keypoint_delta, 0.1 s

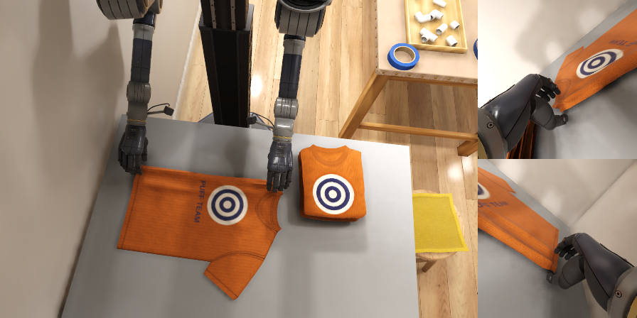R -337 1080 434, -5 92 -40, -12 -40 -91, 48, tips 15 15 124, 21 78 125, 4 78 125, -13 77 121, -28 77 110. L 93 1080 376, -5 92 -40, 12 40 91, 48, tips 15 -15 124, 21 -78 125, 4 -77 125, -13 -75 122, -29 -76 110. Base. Camera 1890, -1 92 39, 100 1 0

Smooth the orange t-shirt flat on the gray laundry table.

R501496501499500501500505508t500500500i500499501m500500500r500500500l501503500 L500496501499500501500505508t501500500i500501500m500500500r500497500l501496500
